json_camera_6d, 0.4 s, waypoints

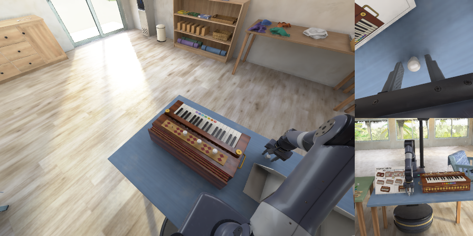R 551 233 776, 1 63 78, -62 -61 50, 44. Base. Camera 775, 0 -63 -78
{"arm": {"position": [0.551, 0.233, 0.776], "rotation": [-0.787, 0.484, -0.383, -0.617, -0.611, 0.495], "gripper": 0.044}, "base": [0.000, 0.000, 0.000]}

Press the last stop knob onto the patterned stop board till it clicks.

{"arm": {"position": [0.550, 0.233, 0.776], "rotation": [-0.787, 0.484, -0.382, -0.616, -0.610, 0.498], "gripper": 0.000}, "base": [0.000, 0.000, 0.000]}
